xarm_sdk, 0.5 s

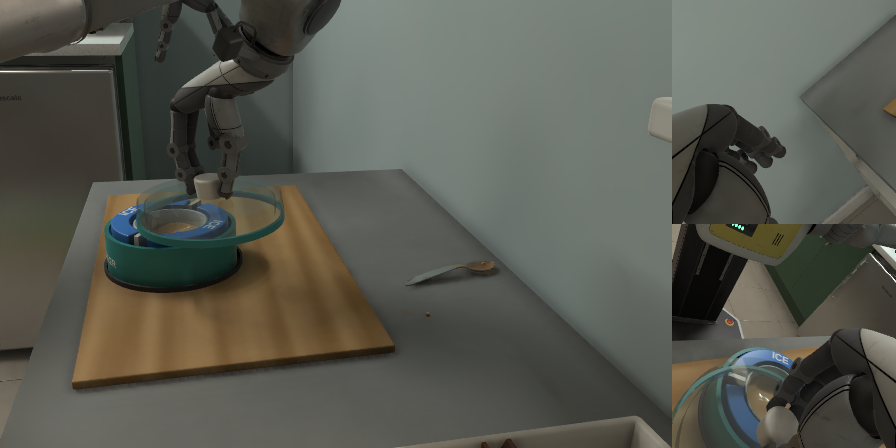R 600 -141 889, 1 -1 -100, -74 67 -1, 21, tips 15 31 134, 26 69 135, 7 68 135, -11 47 60. L 540 389 956, 0 0 -100, -100 0 0, 104, tips 9 10 133, 25 -112 135, 6 -113 135, -11 -113 131. Base. Camera 657 -864 1118, 11 93 -36, 99 -11 2
right.set_servo_cartesian([600.1, -141.3, 889.3, -179.4, 0.1, -132.0])
right.set_gripper_position(175)
right.move_thumb(15.4, 31.2, 133.9)
right.move_index(26.3, 69.2, 135.5)
right.move_middle(7.3, 68.3, 134.9)
right.move_ring(-11.0, 46.5, 60.1)
left.set_servo_cartesian([540.3, 388.9, 956.2, 179.8, 0.0, -90.0])
left.set_gripper_position(850)
left.move_thumb(8.8, 10.0, 133.1)
left.move_index(24.9, -112.4, 134.9)
left.move_middle(6.5, -112.6, 135.3)
left.move_ring(-11.3, -113.2, 131.3)
base.move(0.0, 0.0, 0.0)

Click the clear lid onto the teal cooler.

right.set_servo_cartesian([547.3, -86.0, 881.5, -180.0, 0.2, -120.1])
right.set_gripper_position(53)
right.move_thumb(19.3, 68.9, 117.0)
right.move_index(22.7, 49.4, 128.3)
right.move_middle(6.0, 50.2, 126.4)
left.set_servo_cartesian([540.1, 389.3, 956.2, 180.0, 0.0, -90.0])
base.move(0.1, 0.0, 0.0)
